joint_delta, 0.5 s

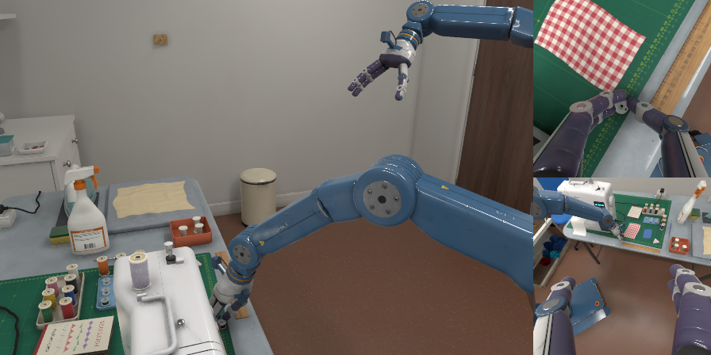R joints 172 24 77 18 -79 20, 549 -248 1228, 29 63 -73, 89 -45 -4, 126, tips 0 -75 146, 12 74 147, -12 74 147. L joints 113 -3 61 2 -29 69, 753 198 764, 37 -2 -93, -35 -93 -12, 7, tips 0 15 144, 12 -2 145, -12 -16 146. Torso joints 608. Camera 278 866 1433, 44 -82 -37, -89 -46 -1

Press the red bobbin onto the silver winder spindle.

L530500512501483499493t500497499i500501500m500505499
